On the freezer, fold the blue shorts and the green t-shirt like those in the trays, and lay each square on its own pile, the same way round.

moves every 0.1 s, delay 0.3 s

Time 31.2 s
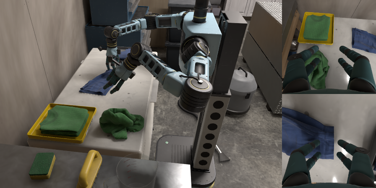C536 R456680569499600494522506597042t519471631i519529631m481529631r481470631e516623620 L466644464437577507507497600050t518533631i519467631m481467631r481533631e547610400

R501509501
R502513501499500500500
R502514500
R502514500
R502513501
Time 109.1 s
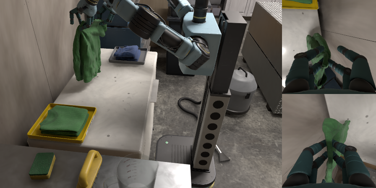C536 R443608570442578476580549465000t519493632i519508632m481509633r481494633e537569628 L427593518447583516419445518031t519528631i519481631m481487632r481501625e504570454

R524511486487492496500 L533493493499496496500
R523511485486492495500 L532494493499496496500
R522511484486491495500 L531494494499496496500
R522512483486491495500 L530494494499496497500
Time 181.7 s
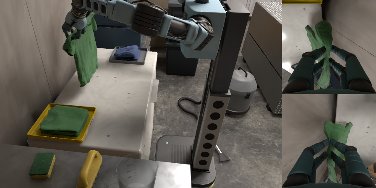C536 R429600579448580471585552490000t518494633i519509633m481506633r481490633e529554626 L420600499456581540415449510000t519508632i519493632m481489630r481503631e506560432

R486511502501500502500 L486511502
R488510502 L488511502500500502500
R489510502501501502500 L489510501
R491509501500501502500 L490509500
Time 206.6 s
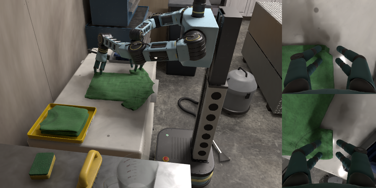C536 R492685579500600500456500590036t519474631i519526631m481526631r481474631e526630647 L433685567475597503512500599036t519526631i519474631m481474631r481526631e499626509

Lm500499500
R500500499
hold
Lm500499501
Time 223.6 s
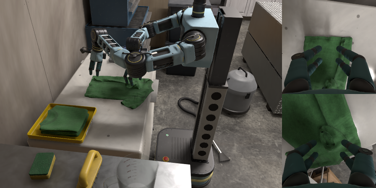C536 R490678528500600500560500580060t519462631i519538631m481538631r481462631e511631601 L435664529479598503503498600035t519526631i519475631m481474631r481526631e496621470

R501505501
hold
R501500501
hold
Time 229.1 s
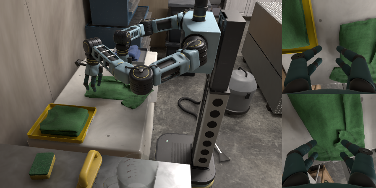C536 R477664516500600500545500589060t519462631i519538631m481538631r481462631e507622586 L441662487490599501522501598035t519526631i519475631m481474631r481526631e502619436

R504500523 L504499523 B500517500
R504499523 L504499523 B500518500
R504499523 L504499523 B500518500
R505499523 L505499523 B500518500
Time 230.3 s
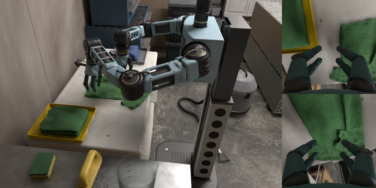C536 R477664516500600499545501589060t519462631i519538631m481538631r481462631e507624585 L441662487490599501522501598035t519526631i519475631m481474631r481526631e494620428

R504500520 L504499520 B500515500
R504499519 L504499519 B500514500
R503499518 L504500518 B500513500
R503499517 L504499517 B500513500
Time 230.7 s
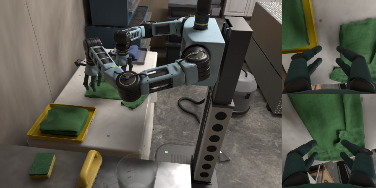C536 R477664516500600499545501589060t519462631i519538631m481538631r481462631e508624584 L441662487490599501522501598035t519526631i519475631m481474631r481526631e491621426

R503500516 L503499515 B500512500
R503500514 L503499514 B500511500
R503500513 L503500513 B500510500
R503499512 L503500513 B500510500
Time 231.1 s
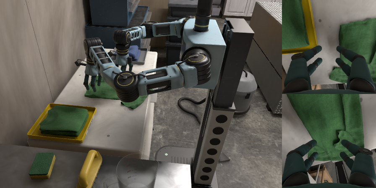C536 R477664516500600499545501589060t519462631i519538631m481538631r481462631e510625584 L441662488490599501522501598035t519526631i519475631m481474631r481526631e489620425

R503499511 L503499511 B500509500
R503499509 L503499509 B500507500
R502500508 L503499508 B500506500
R502500507 L502500507 B500505500
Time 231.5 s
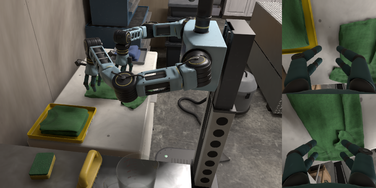C536 R477664516500600499545501589060t519462631i519538631m481538631r481462631e511625583 L441662488490599501522501598035t519526631i519475631m481474631r481526631e488620424

R502500506 L502500506 B500504500
hold
R501499503 L501499502 B500501500
L501499501
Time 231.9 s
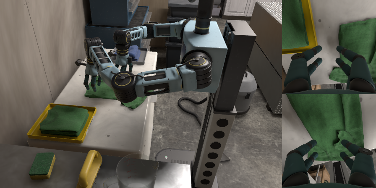C536 R477664517500600499545500589060t519462631i519538631m481538631r481462631e512624583 L441662488490599501522501598035t519526631i519475631m481474631r481526631e487620424

hold
hold
R497500500500499501500t500504500i500496500m500496500r500504500 L507501496500501500500
R492500501501497502500t500506500i500495500m500495500r500505500 L514502492500503499500
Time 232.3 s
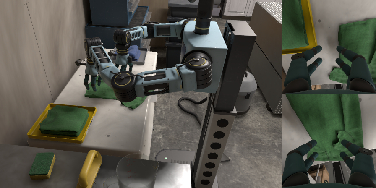C536 R477664517500600500545500589060t519462631i519538631m481538631r481462631e512624583 L441662489490599501522501598035t519526631i519475631m481474631r481526631e487620424

R487501501501496503500t500509499i500487499m500487499r500513499 L521504489500505499500
R484501501501495503500t500504500i500496500m500496500r500504500 L525505487499506498500
R481502501501495504500t500505500i500496500m500495500r500505500 L527506487499506498500
R479502501501494504500t500504501i500496501m500497501r500504501 L529506486499507498500
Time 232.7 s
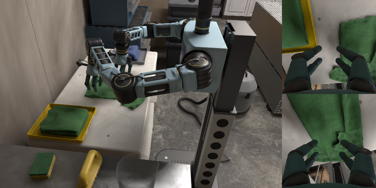C536 R475664517499600500544501590053t519466631i519535631m481535631r481465631e512624583 L443662487490600501524501597035t519526631i519475631m481474631r481526631e488620423

R477503500501494505500 L530507487499507498500
R476504499501493505500t500510498i500483496m500483496r500517496 L531508487499508497500
R475504499501493505500t500501500i500498500m500498500r500501500 L532509489499508497500
R474505499501492505500m500501500 L532509490499509497500
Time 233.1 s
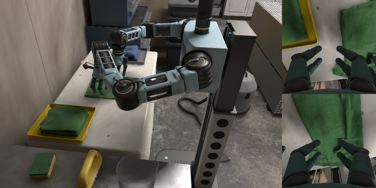C536 R467665518495600501537501593039t519473631i519528631m481528631r481473631e511623581 L453665483492600501532502595035t519526631i519475631m481474631r481526631e490623414

R473505499502492505500 L530509492499509497500
R472506498502493506500i500504501 L529509493499508497500
R472507496501494506500 L528510496499508497500
R472508494501494506500 L527510497500507498500
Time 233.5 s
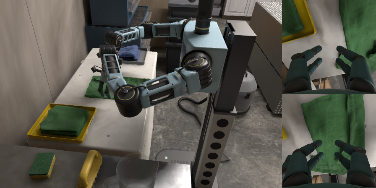C536 R458667517490599501529502596033t519474631i519524631m481524631r481475631e509623578 L463668479495600501541502591035t519526631i519475631m481474631r481526631e492625408

R472508491501495505500 L526510500500507498500
R471508489502495505500 L525510501500506498500
R471509486502496505500 L523510503499506499500
R472510485501495505500 L521510504499505499500
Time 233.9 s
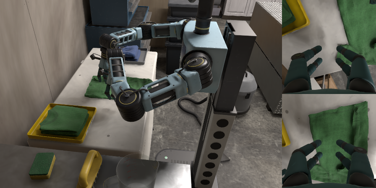C536 R449670515484599502522502597036t519474631i519526631m481526631r481474631e506622573 L472671479497600501549501587035t519526631i519475631m481474631r481526631e494627405

R474511484501496504500 L520509505500505499500
R475510483501496504500 L518509506500505499500
R477510483501496504500 L516508507500505499500
R478509483501496504500 L514508508500504499500
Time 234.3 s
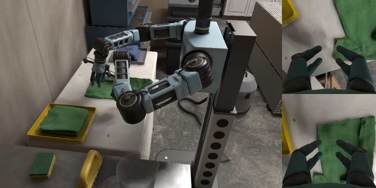C536 R439673511480598503517501599036t519474631i519526631m481526631r481474631e504622564 L479674480498600500554501584035t519526631i519475631m481474631r481526631e494629405

R481509485501497504500 L512507508500504499500
R484507487 L510506508500503499500
R490505491500499502500 L507504506
hold
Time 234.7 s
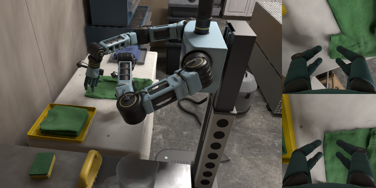C536 R432676506477597503513500599036t519474631i519526631m481526631r481474631e502622557 L483677482499600500558500582035t519526631i519475631m481474631r481526631e494631406

hold
hold
R501499500500500501500
hold
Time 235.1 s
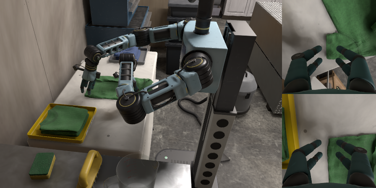C536 R428678503475597503512500599036t519474631i519526631m481526631r481474631e501622550 L485678484500600500560500580035t519526631i519475631m481474631r481526631e494632408

R501501500 L501501500
R501505501 L501505500
R500509501 L501509500
R500512502 L501513500500501500500
R499514502 L501514500
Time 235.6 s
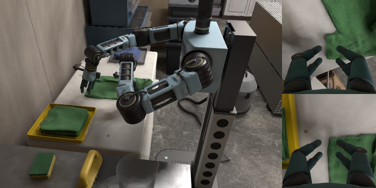C536 R428678503474597503512500599036t519474631i519526631m481526631r481474631e502622550 L485679484500600500560500580035t519526631i519475631m481474631r481526631e494632408

R499515502 L501515500
R499514501 L501515501
R499512501500499501500 L500514501
R500509501 L500510501
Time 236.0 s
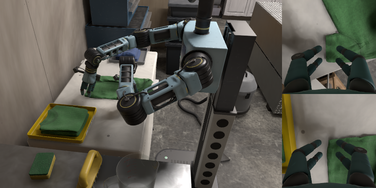C536 R428682503474597503512500599036t519474631i519526631m481526631r481474631e502623549 L485683484500600500560500580035t519526631i519475631m481474631r481526631e495633408

hold
R501502501 L501502500
hold
hold
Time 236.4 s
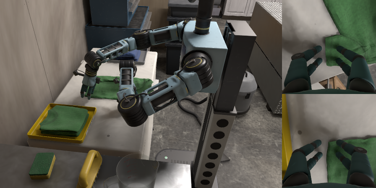C536 R427686503474596503511500599036t519474631i519526631m481526631r481474631e502625548 L484687484500600500560500580035t519526631i519475631m481474631r481526631e495635408

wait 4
Lt500500499
hold
hold
hold
L501500500t500500501
R501500500 L501501500
R501501500
L501502500
hold
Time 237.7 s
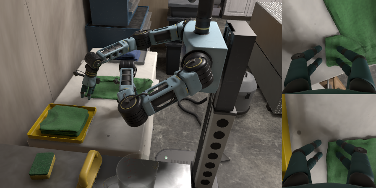C536 R427687503474596503511500599036t519474631i519526631m481526631r481474631e502625548 L484688484500600500560500580035t519526631i519475631m481474631r481526631e496635408

hold
R501501501 L501502500
Lt500501500
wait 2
R500501500 Lt500501500r500500501
hold
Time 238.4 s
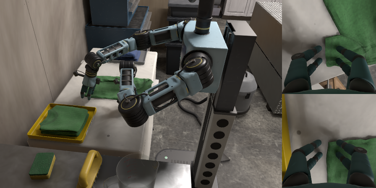C536 R427687503474596503511500599036t519474631i519526631m481526631r481474631e502625547 L484688484500600501560499580035t519526631i519475631m481474631r481526631e496635408

Rm500501501
hold
R501501501 Lt500501500
hold
Rm500500501
Lr500501500
Rt500505500i500495500m500495500r500505500 Lt500496500i500505500m500505500r500495500
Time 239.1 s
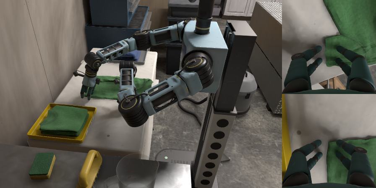C536 R427687503474596503511500599036t519474631i519526631m481526631r481474631e502625547 L484688484500600501560499580035t519526631i519475631m481474631r481526631e496635408

hold
Rt500505500m500495500r500505500 Lt500496500i500505500m500505500
Rt500505500i500495500m500495500r500505500 Lt500496500i500505500m500505500r500495500
Rt500505500i500495500m500495500r500505500 Lt500496500i500505500m500505500r500495500
Rt500505500i500495500m500495500r500505500 Lt500496500i500505500m500505500
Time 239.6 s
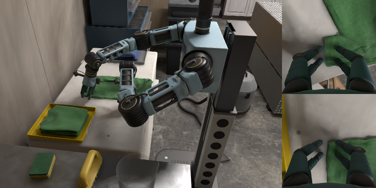C536 R427687503474596503511499599027t519478631i519522631m481523631r481478631e502625547 L485688484500600501560499580028t519523631i519479631m481478631r481522631e496635408

Rt500505500i500495500m500495500r500505500 Lt500496500i500505500m500505500r500496500
Rt500505500i500495500m500496500r500505500 Lt500496500i500505500m500505500r500496500
Rt500505500i500495500m500496500r500505500 Lt500496500i500505500m500505500r500496500
Rt500505500i500495500m500501500r500505500 Lt500496501i500505500m500505500r500496501
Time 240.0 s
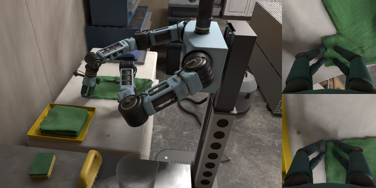C536 R427687503474596503511500599016t519484631i519517631m481518631r481483631e502625547 L485688484500600501560499580018t519518631i519484631m481483631r481518631e496635408

Rt500505500i500495500r500505500 Lt500496501i500505500m500505500r500496501
Rt500505500i500495500r500505500 Lt500496501i500505500m500505500r500496501
Rt500505500i500495500r500505500 Lt500495500i500505500m500505500r500495500
R500502501t500505500i500495500r500505500 Lt500494500i500505500m500505500r500495500
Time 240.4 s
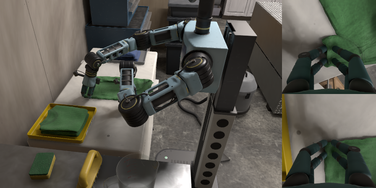C536 R427687503474596503511500599006t519489631i519512631m481516630r481488631e502625547 L485688484500600501560499580010t519514631i519489631m481488631r481514631e496635408

Rt500505500i500495500r500505500 Lt500494500i500505500m500506500r500495500
R501502501t500506500i500494500r500505500 Lt500494500i500506500m500506500r500495500
Ri500493499r500505500 L500502499t500499499i500507499m500507499r500494499
Ri500492499r500505500 Lt500492497i500511495m500511495r500490496
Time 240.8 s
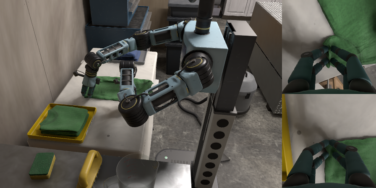C536 R427687503474596503511500599000t519494632i519508632m481517630r481492631e502625547 L485688484500600501560499580001t519510632i519492632m481492632r481511631e496635408

Rt500505498i500494497r500502499 Lt500480490i500527484m500527484r500473485
Rt500515492i500478488m500483494r500517491 L500502500t500471482i500538470m500539470r500461472
Rt500525484i500464475m500468484r500530478 Lt500468480i500542465m500542465r500458467
R501501501t500531478i500457464m500461475r500536469
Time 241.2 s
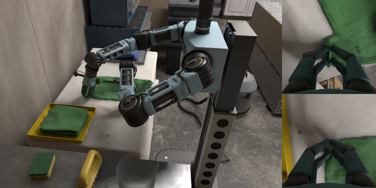C536 R427687503474596503511500599000t519495633i519508634m481518630r481496631e502625547 L484687484500600501560499580000t518510632i519494633m481494633r481511632e496635408

Lt500469480m500541465
hold
hold
R500501501
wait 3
R501502500
hold
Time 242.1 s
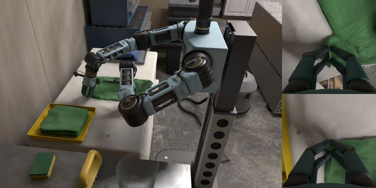C536 R427687503474596503511500599000t519498631i519507633m481515630r481499630e502625547 L484687484500600500560500580000t518509632i519494632m481494632r481510632e496635408

L501502500
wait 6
R501499501 L501497501500498500500
R501496502499501500500 L501492503500497500500
R501494503 L501487505500495500500
R501492503t500527481i500459468m500465478r500533473 L502483506501495500500
R502490503t500523485i500464475m500471484r500528479 L502481507501494500500
R503490503t500526483i500461471m500467481r500531476 L502480508501493500500
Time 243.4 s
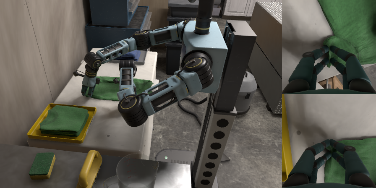C536 R427686504474597503512500599000t519498631i519507633m481515630r481499630e502625548 L484686484500600501558499581000t518509632i519494632m481494632r481510632e495635409

R503490504t500528480i500458466m500464477r500534471 L502481509501493500500
R502491505t500527481i500459468m500465478r500533473 L502482510501492499500i500541465
R502492507t500522486i500466476m500472485r500526481 L503484512502491499500
R502492506t499516491i500474484m500481491r500519488 L503485513502489499500
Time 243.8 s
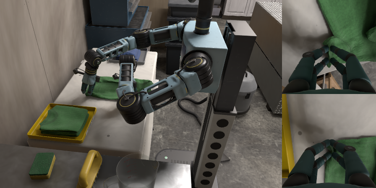C536 R427683504474596503512500599000t519498631i519507633m481515630r481499630e502624550 L485679487500600502552498585000t518509632i519494632m481494632r481510632e494633410

R502492507t499515492i500475486m500482493r500517490 L503486515502488499500
R502492508 L503487517501487499500
R502493510t500516492 L503488518501486499500
R502494510 L503488520502485499500
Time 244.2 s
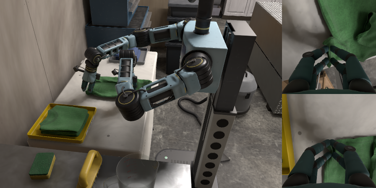C536 R427681506474596503512500599000t519498631i519507633m481515630r481499630e502623552 L485675490501600504543496590000t518509632i519494632m481494632r481510632e493632413

R502495511r500518489 L504489521502485499500
R503495511 L504491522502485499500
R503496511 L504493522502485499500
R503497511 L504495522502484499500
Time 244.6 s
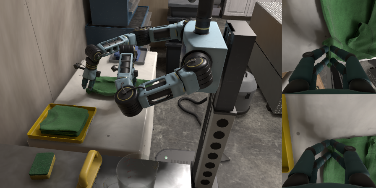C536 R427679509474596503512501599000t519497632i519507633m481514630r481498630e502622555 L486671496502600506529494596000t518509632i519494632m481494632r481510632e491632418

R503499511 L503498521502484499500
R503500511 L503500521502484499500
R503501510 L503502521502485499500
R502501510t500518490i500473484m500480491r500520488 L504504521502485499500
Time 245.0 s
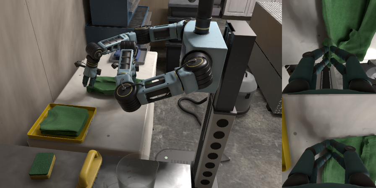C536 R428678513474596503512501599000t519497632i519507633m481514630r481498630e502622558 L487669504502600508511492599000t518509632i519494632m481494632r481510632e490632424

R502501510t500516491i500475485m500482492r500518489 L504505521503485499500
R502502510 L504506520503486498500
R503502509t500517490i500473484m500480491r500520488 L504507519502486498500
R503503509t500516491i500474485m500482492r500518489 L503508517502487498500
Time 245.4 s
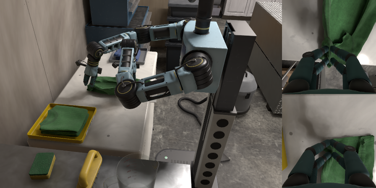C536 R428679517474596503512501599000t519497632i519507633m481514630r481498630e503623562 L487670512502599510492490599000t518509632i519494632m481494632r481510632e491633432

R503503508 L503509516502487499500
R502504507 L502510514502488499500
R502505506 L503512512501490499500
R502506505t500519489i500471482m500478489r500522486 L502514511501491499500
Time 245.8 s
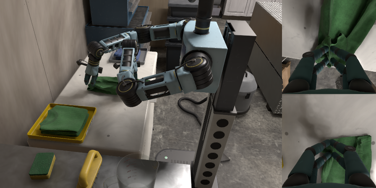C536 R428679519474596503512501599000t519497632i519507633m481514630r481498630e504623564 L488672517502599513478488597000t518509632i519494632m481494632r481510632e491634435

R502507505t500521487i500467478m500474486r500525482 L502515510501492499500
R502507505t500524485i500464475m500471484r500529479 L502516509501492499500
R502507504t500526482i500461470m500467480r500532475 L502515507501493499500
R501506503t500528480i500458466m500464476r500534471 L502514506501494499500
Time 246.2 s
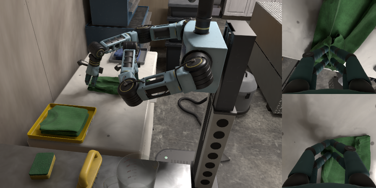C536 R429681521474597503512501599000t519498632i519507633m481514630r481498630e504624566 L488676521502599514467487593000t518509632i519494632m481494632r481510632e492636438

R501504502t500529479i500457464m500463475r500536469 L502509503
L501505501
hold
hold
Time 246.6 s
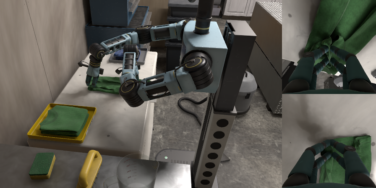C536 R429684523474597503512501599000t519498631i519507633m481514630r481498630e505625567 L489681524503599515459487590000t518509632i519494632m481494632r481510632e494638440

hold
hold
hold
R501499499
R501499498
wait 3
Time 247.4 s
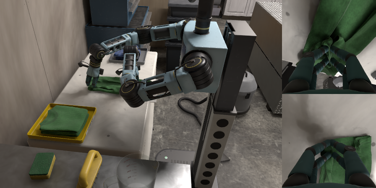C536 R429684523474597503512501599000t519498631i519507633m481514630r481498630e505625567 L488682524502599515459487590000t518509632i519494632m481494632r481510632e494639440

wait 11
R501497500t500527480i500458465r500535470 L500499500496500501500t500470481i500540467m500540467r500460469
R501496500500500499500t500514490i500472480m500475486r500521484 L500499500493500502500t500483489i500526481m500525481r500473482
Rt500488499i500501495m500499498r500492498 L501499500493500502500t500508498i500495496m500495496r500502496
Rt499475500i500522498m500515501r500472501 Lt500523500i500474499m500474499r500523500
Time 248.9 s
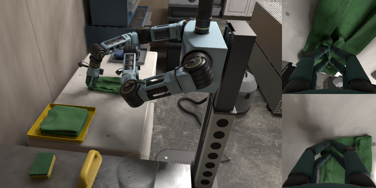C536 R429684523474597503512500599000t519498631i519507633m481514630r481498630e505625566 L488682524502599515459487590000t518509632i519494632m481494632r481510632e494639441

Ri500525500m500519502r500469501 Lt500527500i500470499m500470499r500527500
Rt500480501m500519502r500473501 L500499500t500522501i500473501m500472501r500526501
R502501503t500490500m500510501r500488500 L499499503503500499500t500509500i500487500m500487500r500512500
R503502507m500503500r500497500 L497500508505500499500i500496500m500497500r500503500
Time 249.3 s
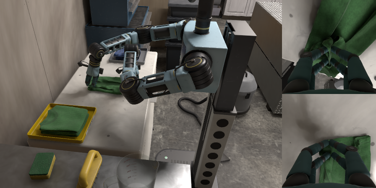C536 R429683523475597503512500599003t519489630i519509630m481514629r481492629e505625566 L488682524501600509459492591008t518514630i519490630m481490630r481512630e494637444

R503502512 L495500512t500499500
R503500514 L494500515501500500500
R503499515 L494500517498500500500
R504498516 L494500517497500501500
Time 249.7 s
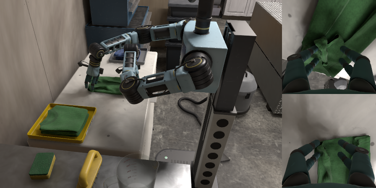C536 R429684524475597503512500599045t518469631i519531631m481532631r481468631e505625568 L488682526502599512459490591053t518535631i519466631m481465631r481535631e494637444

R504498516 L494500517496500501500
R504498517 L495499516496500502500
R504498516 L496499514496500501500
R504497516 L496498512496499501500
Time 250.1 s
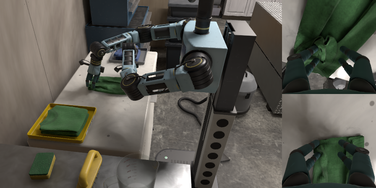C536 R429684529475597503512501599046t518469631i519531631m481531631r481469631e506625571 L485682531502599510459492591052t518534631i519466631m481466631r481534631e495636450

R504493515 L497496509497498501500
R504490514 L497492506500496501500
R504484513 L498487504502495500500
R505481512 L498483502503495500500
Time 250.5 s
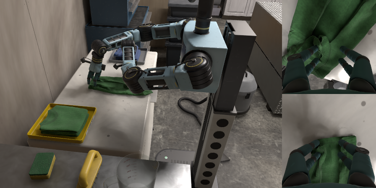C536 R430683534475597502512501599046t518469631i519531631m481531631r481469631e508625575 L483682536501600505459496591052t518534631i519466631m481466631r481534631e497633457

R505480512500502500500 L499482501503494499500e499498500
R506482512500504499500 L501483499502493499500
R507483513499506499500 L502484497502492499500
R508484513498507498500 L502485494501492499500
